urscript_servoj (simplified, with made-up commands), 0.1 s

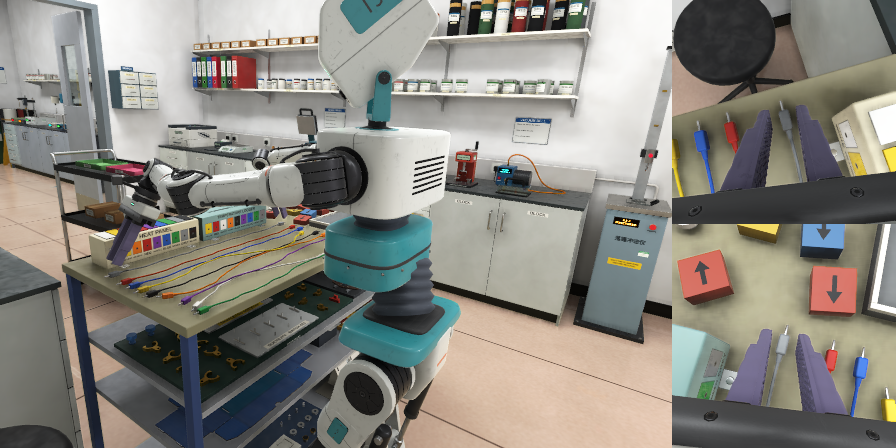R joints 88 17 -102 43 69 -88 112, 655 -328 50, 10 -49 -87, -99 -12 -5, 27. L joints 78 14 -71 41 -140 96 -76, 662 321 51, 12 49 -86, 99 -15 5, 27. Torso joints 370. Base. Camera -395 849 471, 53 -80 -28, -82 -56 4
right: servoj([1.5424, 0.2912, -1.7819, 0.7431, 1.2087, -1.5414, 1.9627])
right: rq_move(201)
left: servoj([1.3532, 0.2528, -1.2307, 0.7127, -2.4425, 1.6780, -1.3265])
left: rq_move(201)
set_torso([0.370])
set_base([0.000, 0.000, 0.0000])

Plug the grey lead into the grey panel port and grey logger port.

right: servoj([1.5375, 0.2892, -1.7818, 0.7417, 1.2048, -1.5351, 1.9637])
left: servoj([1.3498, 0.2524, -1.2323, 0.7114, -2.4430, 1.6709, -1.3270])
set_base([0.000, 0.000, 0.0002])
